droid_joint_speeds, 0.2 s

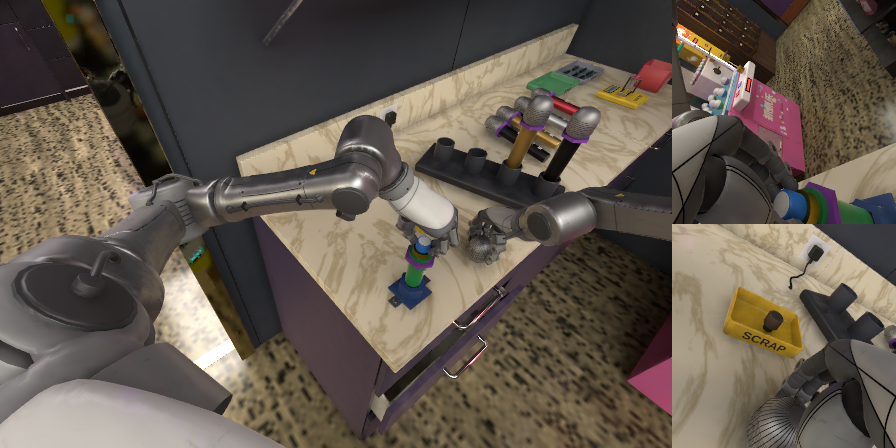R joints 87 29 -113 63 -79 18 -166, 718 7 34, 0 0 -100, 77 63 0, 53, tips 13 16 134, 25 85 135, 7 85 136, -11 86 131. L joints 37 49 -38 133 63 -71 -19, 541 108 168, 31 -1 -95, -5 100 -2, 22, tips 15 -31 134, 25 -70 135, 6 -68 135, -11 -63 131. Torso joints 840. Base. Camera 125 43 638, 58 36 -73, 52 -85 0

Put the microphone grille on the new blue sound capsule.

[-0.01, 0.00, 0.02, -0.02, 0.02, 0.01, -0.04, 0.67, 0.000, 0.024, 0.000, 0.000, -0.006, 0.000, 0.000, -0.007, 0.000, 0.000, -0.005, 0.000, 0.00, 0.00, 0.00, 0.00, 0.00, 0.00, 0.00, 0.78, -0.001, 0.005, 0.000, 0.004, -0.009, 0.000, 0.000, -0.006, 0.001, 0.000, -0.009, 0.000, 0.000, 0.000, 0.000, 0.00]
